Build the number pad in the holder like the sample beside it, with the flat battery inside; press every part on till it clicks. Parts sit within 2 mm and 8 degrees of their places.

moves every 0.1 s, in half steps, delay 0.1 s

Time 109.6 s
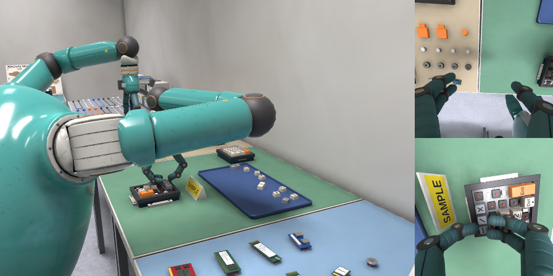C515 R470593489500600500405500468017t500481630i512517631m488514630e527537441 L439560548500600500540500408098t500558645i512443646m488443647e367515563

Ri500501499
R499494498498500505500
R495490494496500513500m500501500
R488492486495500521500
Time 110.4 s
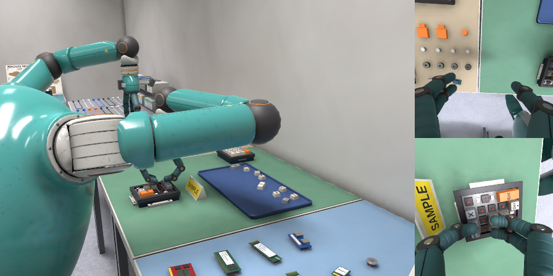C515 R467593486485599495406484469017t500484626i512518630m488517630e529540437 L439559548500600500540500408098t500558645i512443646m488443647e367515563

R496530497
R496528496t500495506
Rt500493508i500500501
Rt500492509
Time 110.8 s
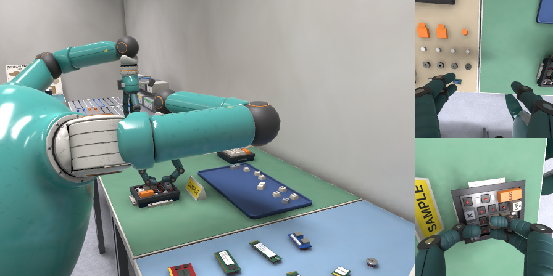C515 R467594487486599496406485469014t500486624i512517629m488517629e529541437 L439560548500600500540500408098t500558645i512443646m488443647e367515563

Rt500491510m500501502
R500520496t500486510i500505502m500506502
R508498498498504501500t500484511i500506502m500507502
R526474498498510501500t500482511i500507502m500507502
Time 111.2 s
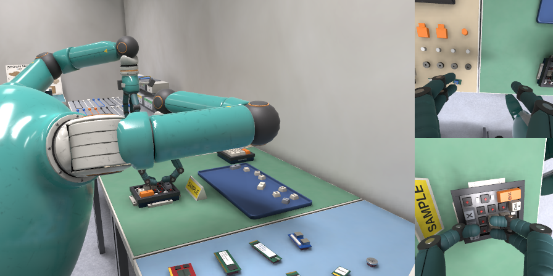C515 R467593486486599496406486469020t500483628i512520631m488520631e529540437 L438560548500600500540500408098t500558645i512443646m488443647e367515563

R567470504499522498500t500483508i500503500m500503500
R603476509500530496500t500496501i500500499m500500499e517474440
R619488510501532493500t500506495m500498499
R623496510501532493500t500509495i500499500
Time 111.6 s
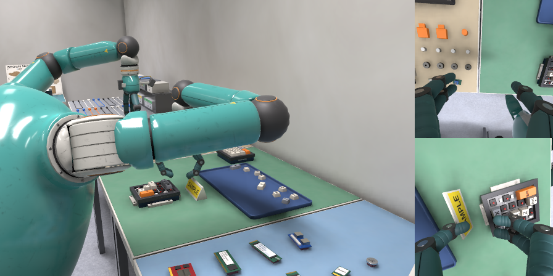C515 R487588488489599498401488489034t500471633i512522630m488522631e532536425 L439559548500600500540500408098t500558645i512443646m488443647e367515563

R624500511501534493500t500507496m500499500
R623500512500534491500
R624500511500534491500
R623502510500532491500e501492488
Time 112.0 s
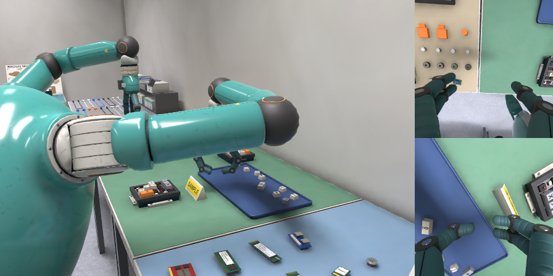C515 R514588490493600501401493514027t500477630i512522631m488521631e534536417 L439559548500600500540500408098t500558645i512443646m488443647e367515563

R622506511497532490500
R613510511498532492500
R578526508499524494500
R540540504499516494500
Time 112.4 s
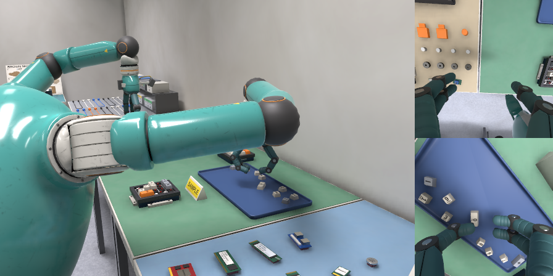C515 R538591492498600500407499536027t500477630i512521631m488521631e533536418 L439560548500600500540500408098t500558645i512443646m488443647e367515563

R514530502500510496500
hold
R500500500
hold
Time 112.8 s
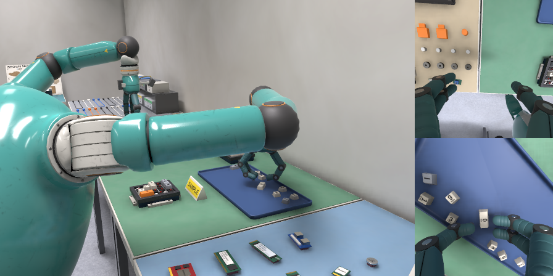C515 R540595492500600500408500540027t500477630i512522631m488521631e534538418 L439559548500600500540500408098t500558645i512443646m488443647e367515563

R498502501t500502500i500496500m500496500
R497512499t500503500i500495500m500495500
R497520499500498500500t500503500i500495500m500495500
R497520499t500504500i500495500m500495500
R498514501i500495500m500495500
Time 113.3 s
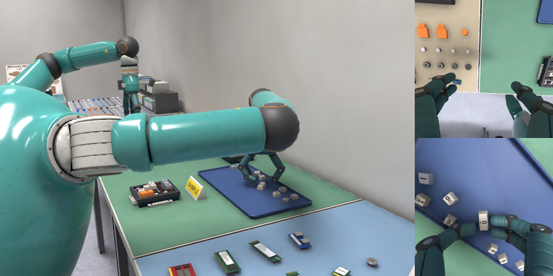C515 R539598492500600500408500539020t500480630i512517631m488517631e534539418 L439560548500600500540500408098t500558645i512443646m488443647e367515563

Rt500504500i500495500m500495500
Rt500504500i500495500m500495500
Rt500504500
Rt500504500
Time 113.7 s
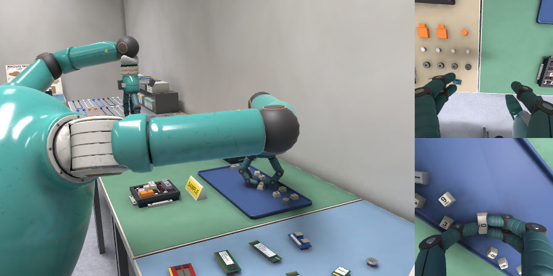C515 R539599492500600500408500539009t500485630i512511631m488511631e534540418 L439560548500600500540500408098t500558645i512443646m488443647e367515563

Rt500500499i500499499
Rt500502497i500497498m500497498
hold
R500496500500502500500t500504498i500496499m500496498
R497476499500508500500i500497499
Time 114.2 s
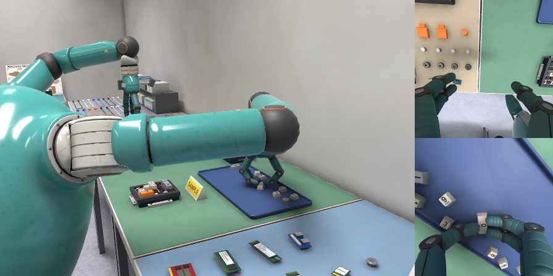C515 R539599492500600500408500540009t500485629i512510631m488510631e534540418 L439560548500600500540500408098t500558645i512443646m488443647e367515563

R488454499500520500500
R453450495500548500500e499472498
R414460489498572501500e498472496
R395478488498582501500e499482494
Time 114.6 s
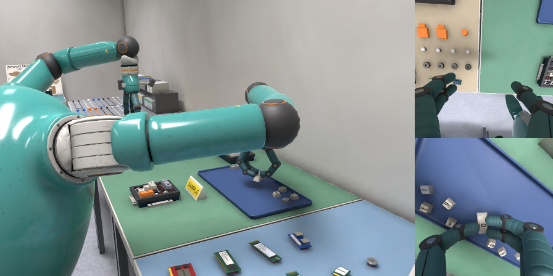C515 R532590492500600500422500562009t500485630i512510631m488510631e533534417 L439560548500600500540500408098t500558645i512443646m488443647e367515563

R389492489500586500500e498490505
R387504485498586501500e498498514
R388500487500586500500e496492522
R388500487500586500500
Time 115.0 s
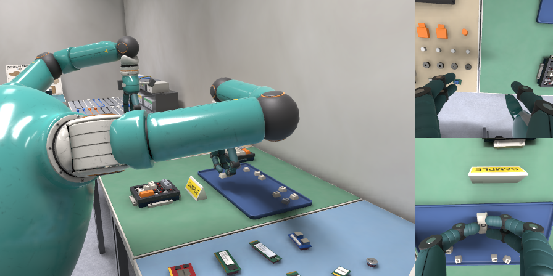C515 R508589489500600499474501597009t500485630i512510631m488510631e533533419 L439560548500600500540500408098t500558645i512443646m488443647e367515563

R392498489500584500500
R393502487498582501500
R394500489501582502500
R394500489501584502500e480488562
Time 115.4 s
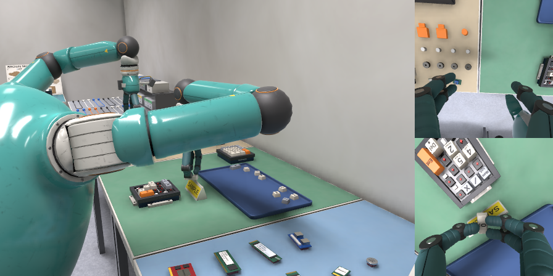C515 R483588486500600500535500594009t500485630i512510631m488510631e530532430 L439560548500600500540500408098t500558645i512443646m488443647e367515563

R393500487500584500500e471482572
R393500487498582501500
R410506489498570501500
R434512493500554500500
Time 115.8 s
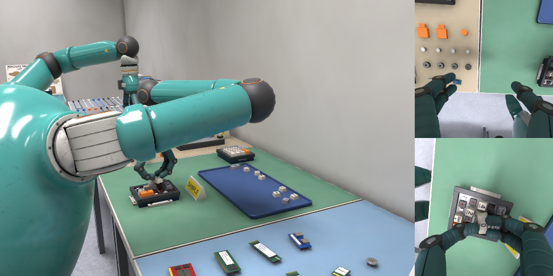C515 R460588483500600500582500557009t500485630i512510631m488510631e523529446 L439559548500600500540500408098t500558645i512443646m488443647e367515562

R464508496501532502500
R488502499501514502500
hold
hold
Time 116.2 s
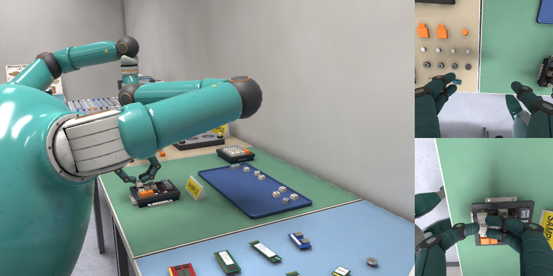C515 R453590482500600500592500539009t500485630i512510631m488510631e521529450 L439560548500600500540500408098t500558645i512443646m488443647e367515562

R502506499
R502512499500502500500
R502512499
R500510500
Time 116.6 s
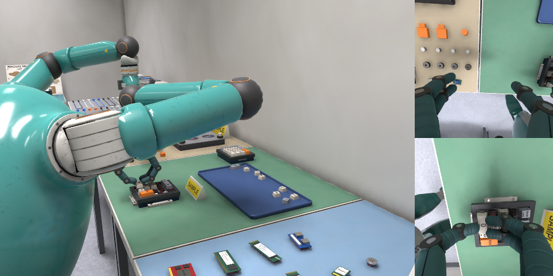C515 R453592482500600500592500538009t500485630i512510631m488510631e521530450 L439560548500600500540500408098t500558645i512443646m488443647e367515563

R500506500
hold
hold
R500502500t500502499i500498499m500498499
R500504500500502500500t500499500i500499500m500499500
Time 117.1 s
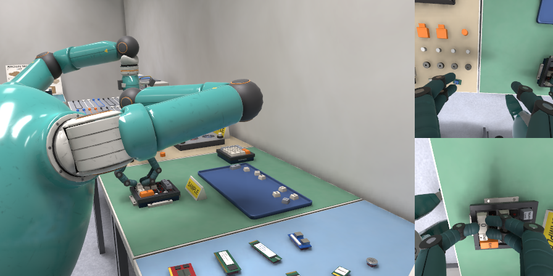C515 R453593482500600500592500538009t500485630i512510631m488510631e521530450 L439560548500600500540500408098t500558645i512443646m488443647e367515563

Rt500498500i500502500m500502500
Rt500494500i500508500m500508500
Rt500494500i500509500
Rt500497500i500506500
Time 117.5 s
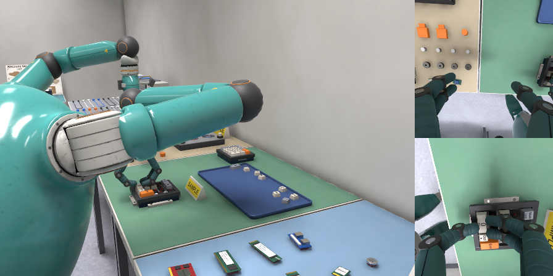C515 R453593482500600500593500537015t500482630i512514631m488514630e521531450 L439560548500600500540500408098t500558645i512443646m488443647e367515563

Rt500501500
R501500502
R504494503504500494500
R506488504506500486500
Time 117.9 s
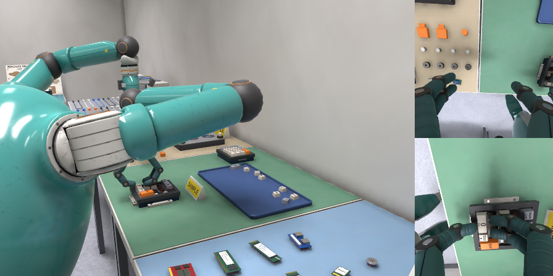C515 R454593482500600500593500537019t500481630i512518631m488517630e521530450 L439560548500600500540500408098t500558645i512443646m488443647e367515563

R513492507508500480500
R518500509507500479500
R514514506504500487500
R508524503
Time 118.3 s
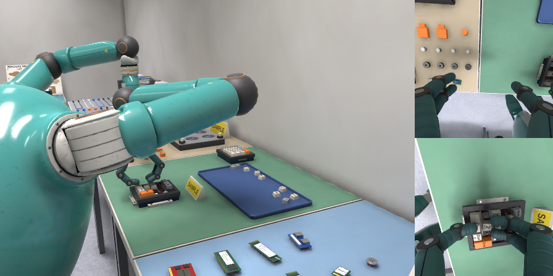C515 R457592484514599506592485537019t500482630i512518631m488517630e518527454 L439560548500600500540500408098t500558645i512443646m488443647e367515563

R504528500
R504530500t500497504
R504528500t500495506
Rt500493508
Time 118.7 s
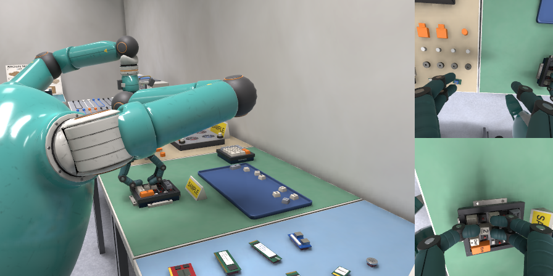C515 R457594484514599507592485537014t500486624i512518630m488517630e518529453 L438559548500600500540500408098t500558645i512443646m488443647e367515563

Rt500492509
Rt500491510m500501502
R507520501499502498500t500486510i500504502m500505502
R512498505499508498500t500484511i500505502m500506502
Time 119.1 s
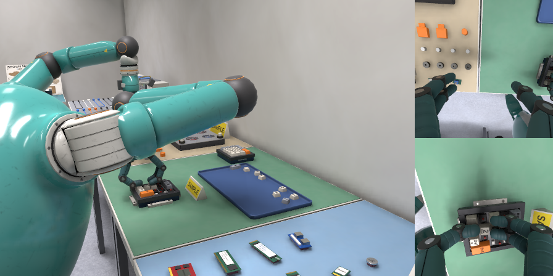C515 R457594484513599507592485537015t500485625i512518630m488517630e519529453 L438560548500600500540500408098t500558645i512443646m488443647e367515563

R522476513499516498500t500483511i500505502m500507502e504478489
R547472537498532501500t500485508i500502500m500502500e512478474 Le500500500
R577476560499546503500t500494501i500500499
R593488570500552504500t500505496m500499499
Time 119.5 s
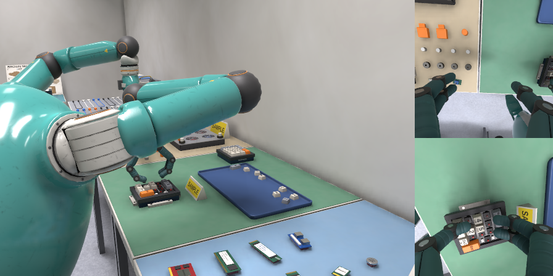C515 R468589492513599502598487515037t500468635i512522631m488522631e521526448 L439560548500600500540500408098t500558645i512443646m488443647e367515563

R597496572501554506500t500509495
R597500572501556506500t500508496
R596500571503554505500m500499500
R597500572503554505500e498504505
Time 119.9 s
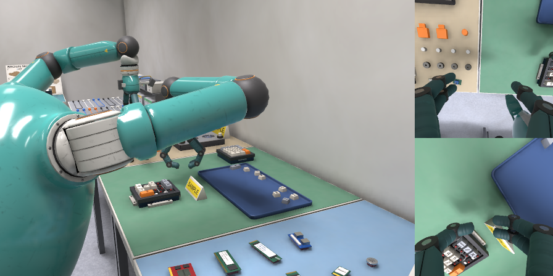C515 R489588508508600498596492474027t500477630i512521630m488522631e524528445 L439559548500600500540500408098t500558645i512443646m488443647e367515563

R597500572503554505500
R597498572504554503500
R594502571504554503500
R591506571505552502500
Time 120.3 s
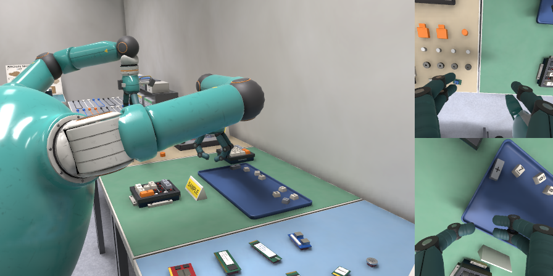C515 R510588523502600497578496437027t500478630i512521630m488521631e520531451 L439559548500600500540500408098t500558645i512443646m488443647e367515563

R584512565505550502500
R559526546505540502500
R531538527504528500500e485520519
R514530511504516498500e496512509
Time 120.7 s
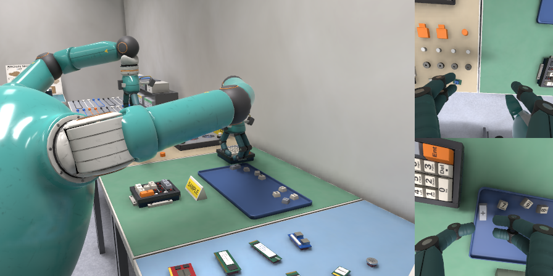C515 R524593533500600499555500416027t500478630i512521630m488521631e515535459 L439559548500600500540500408098t500558645i512443646m488443647e367515563

Re501502497
hold
hold
hold
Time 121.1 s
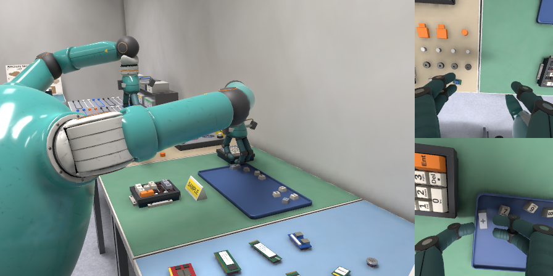C515 R524595534500600500553500415027t500478630i512521630m488521631e515536459 L439560548500600500540500408098t500558645i512443646m488443647e367515563

hold
R499500503
hold
R498500501
hold
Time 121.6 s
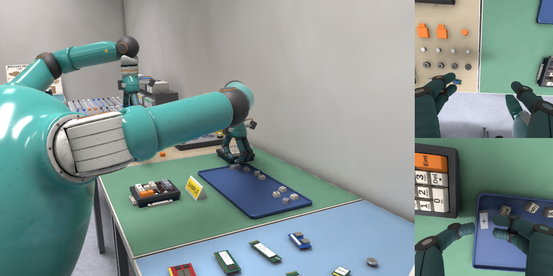C515 R524595534501600500553500415027t500478630i512521630m488521631e515536460 L439560548500600500540500408098t500558645i512443646m488443647e367515563

hold
R500510500500498500500t500502500i500497500m500497500
R501522497500496500500t500504500i500495500m500495500
R501522497m500495500
R501514497t500504500i500495500m500495500
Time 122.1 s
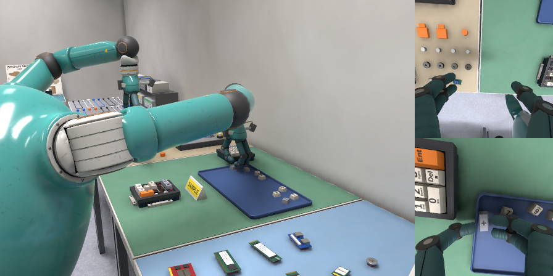C515 R524598534501600500555500416020t500481630i512518630m488517631e515537459 L439560548500600500540500408098t500558645i512443646m488443647e367515563

Rt500503500i500495500m500495500
R500502500t500503500i500495500m500495500
Rt500503500i500495500m500495500
Rt500504500
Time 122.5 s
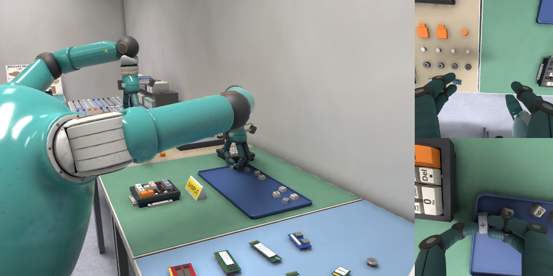C515 R524599534501600501555500416011t500484630i512512631m488512631e515538459 L439560548500600500540500408098t500558645i512443646m488443647e367515563

Rt500504500
R500498500500498500500t500500499m500499499
R499480498500492500500t500501498i500497498m500497498
R495458494500480500500t500502497m500496498
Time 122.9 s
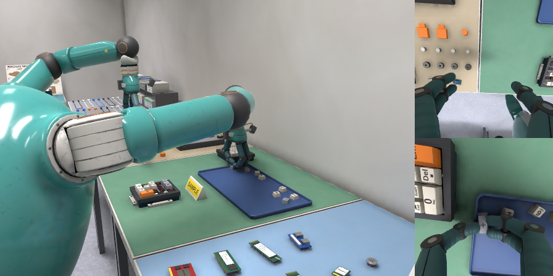C515 R524597533501600500557500418009t500485630i512511631m488511631e515537459 L439560548500600500540500408098t500558645i512443646m488443647e367515563

R475448477500450500500t500504498i500497499
R456456457501422502500e530470458
R444474441499408503500i500498500e535480445
R448492446498420501500t500499502i500501501m500501501e528490453
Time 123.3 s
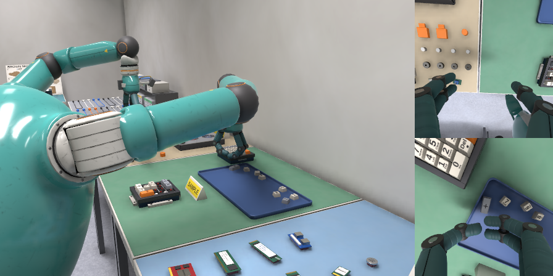C515 R516588525500600501590500457002t500489628i512508630m488508629e521531450 L439559548500600500540500408098t500558645i512443646m488443647e367515563

R472500471500458500500t500501502i500502501m500502501
hold
Rt500501500
R500500500500500500500t500499500i500502500m500502500
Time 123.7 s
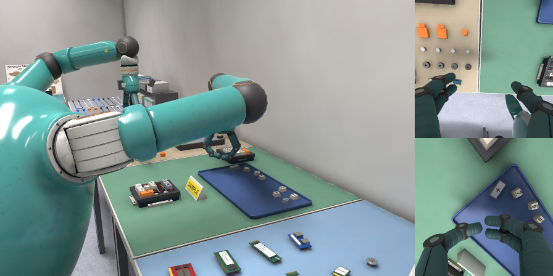C515 R512588521500600501597500474003t500489630i512509630m488509630e523531447 L439560548500600500540500408098t500558645i512443646m488443647e367515563

R512500510500514500500t500490500i500510500m500511500
R529500526500536500500t500489500i500511500m500512500
R543508541498556501500t500491500
R550516551498570501500i500505500
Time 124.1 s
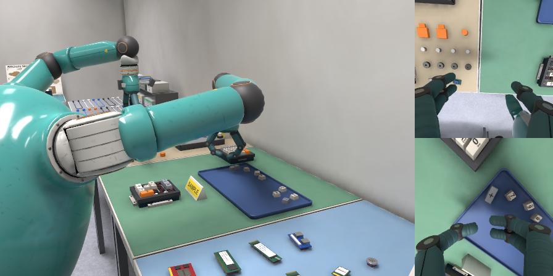C515 R518588527500600500587500452023t500479630i512519630m488520630e520532452 L439559548500600500540500408098t500558645i512443646m488443647e367515563

R540528540500564500500
R521536521499550498500
R511528508499530498500
R504512503
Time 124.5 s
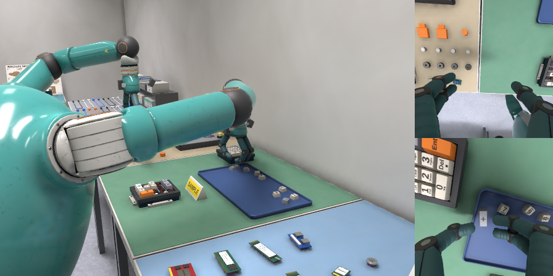C515 R524595532500600499563500422027t500478630i512521630m488521630e516536458 L439560548500600500540500408098t500558645i512443646m488443647e367515563

hold
hold
hold
hold
R499510498500498500500t500506500i500495500m500495500
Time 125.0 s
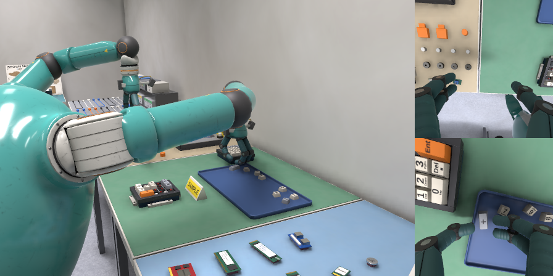C515 R524595532500600500563500422027t500478630i512521630m488521630e516536458 L439560548500600500540500408098t500558645i512443646m488443647e367515563

R498520496
R499520498500498500500i500495500m500495500
R500512500t500503500i500495500m500495500
R500506500t500502500i500495500m500495500
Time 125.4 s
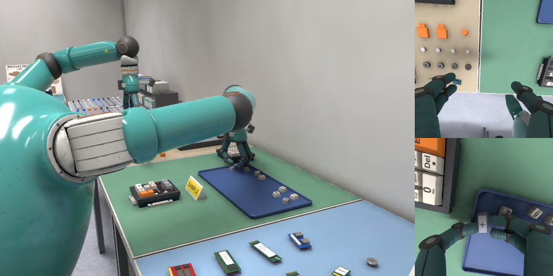C515 R524599532500600500564500423015t500483630i512516630m488516630e516538458 L439560548500600500540500408098t500558645i512443646m488443647e367515563

Rt500503500i500495500m500495500
Rt500503500i500496500m500495500
Rt500504500i500497500m500497500
Rt500500499i500499500m500499500
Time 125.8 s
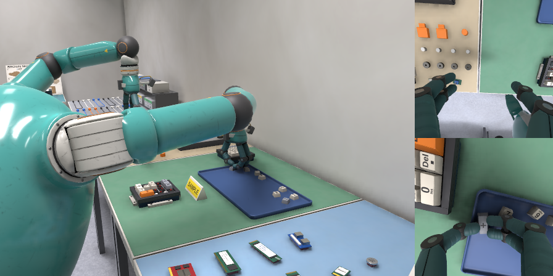C515 R524599532500600500564500423009t500486630i512512631m488512631e517538458 L439559548500600500540500408098t500558645i512443646m488443647e367515563

R500498500500498500500t500502497i500498498m500498498e499490503
R499480498500492500500i500497498
R493458495500480500500t500504498i500497498m500497498
R478452478500454500500
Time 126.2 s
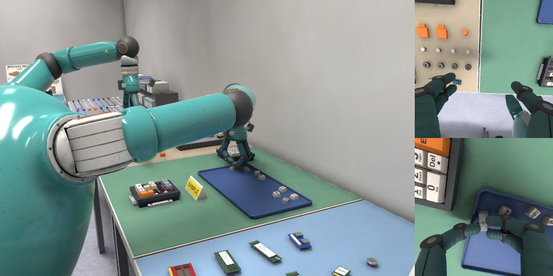C515 R523594531500600500569500428005t500487628i512510629m488510629e517535457 L439560548500600500540500408098t500558645i512443646m488443647e367515563

R460456460501428502500m500498500
R458472456501430502500t500499501i500501501m500501501
R477492476500462500500t500500501i500499501m500500501
Rt500499501i500501501m500501501
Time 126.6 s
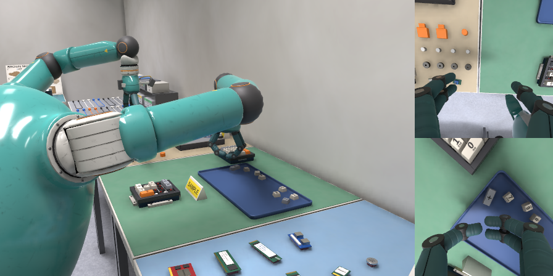C515 R516588524500600501593500464004t500489628i512509630m488509630e522532449 L439559548500600500540500408098t500558645i512443646m488443647e367515563

Rt500501500i500499500m500499500
R505500506500508500500t500494501i500507501m500507501
R527502527500536500500t500489501i500512501m500512501
R541512542500560500500
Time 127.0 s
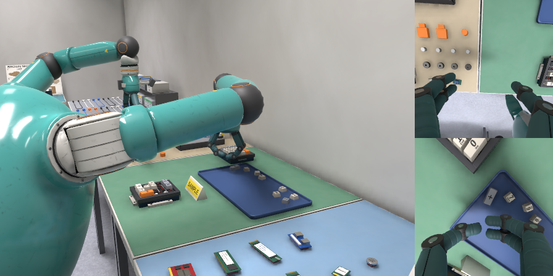C515 R518588526500600500589500453013t500484629i512514631m488514631e520532452 L439559548500600500540500408098t500558645i512443646m488443647e367515563

R535532538500566500500i500507500m500507500
R523542524500554500500
R512526510500530500500
hold
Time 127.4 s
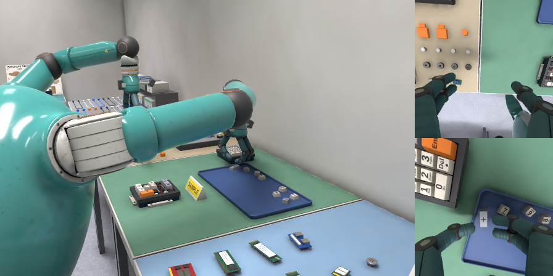C515 R524595532500600500565500424026t500478629i512521631m488521631e516537458 L439560548500600500540500408098t500558645i512443646m488443647e367515563

hold
hold
R500512500500498500500t500507500i500495500m500495500
R499524498500496500500
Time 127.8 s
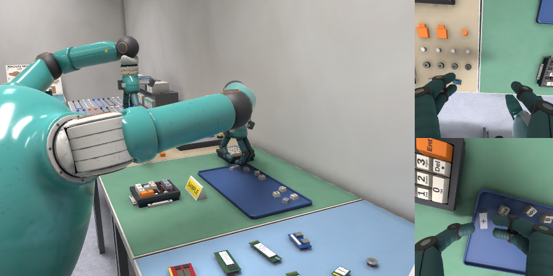C515 R524596532500600500565500424025t500479630i512520631m488520631e516537458 L439559548500600500540500408098t500558645i512443646m488443647e367515563

R499522498i500495500m500495500
R502512499t500503500i500495500m500495500
R500506500t500502500i500495500m500495500
Rt500502500i500495500m500495500
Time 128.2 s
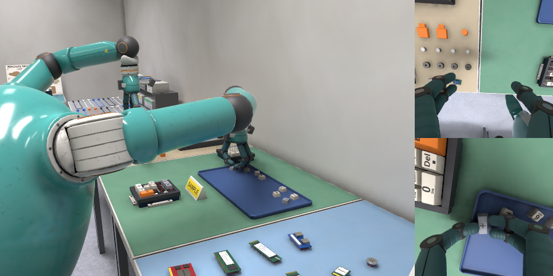C515 R524599532500600500566500425012t500485630i512514631m488514631e517539458 L439560548500600500540500408098t500558645i512443646m488443647e367515563

Rt500503500i500496500m500496500
Rt500501500i500499500
Rt500501499i500498499m500498499
Rt500502498i500497498m500497498
hold
Rt500504498i500496498m500496498
hold
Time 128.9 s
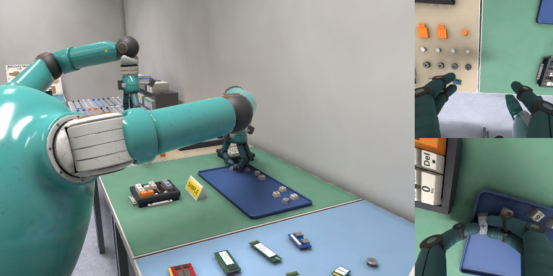C515 R524599532500600500566500425010t500485629i512512631m488512631e517539458 L439560548500600500540500408098t500558645i512443646m488443647e367515563

hold
R500498500
R500492500
R499474498500492500500
R495456494500480500500e504470489
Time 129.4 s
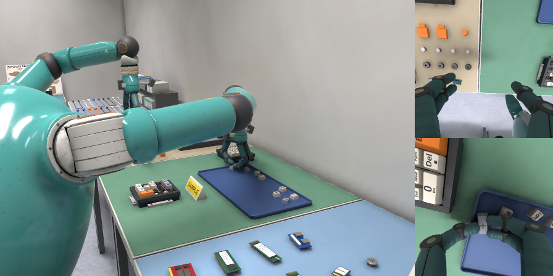C515 R524597532500600500568500426009t500485630i512512631m488512631e517538457 L439560548500600500540500408098t500558645i512443646m488443647e367515563

R477452476500454500500
R457460459500428500500
R444476443500412500500
R436490434500404500500e533490441
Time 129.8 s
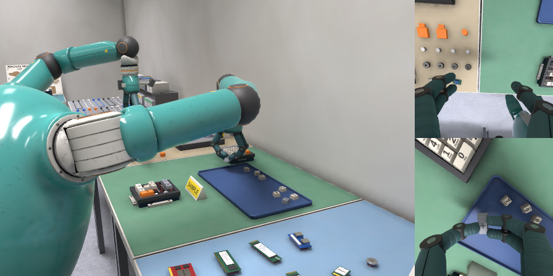C515 R515588524501600500594500467009t500485630i512512631m488512631e522533449 L439560548500600500540500408098t500558645i512443646m488443647e367515563

R431498429499402503500e528494448
R429500430499402503500e523498453
R428502429498402501500e518498460
R428502429498400501500e514500466
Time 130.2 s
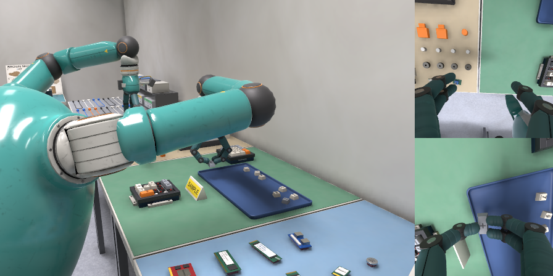C515 R500588508501600500591499540009t500485630i512512631m488512631e527531438 L439560548500600500540500408098t500558645i512443646m488443647e367515563

R430498432499402503500e512498470
R429502430499402503500e508498476
R429500430498402501500
R430500432498402501500
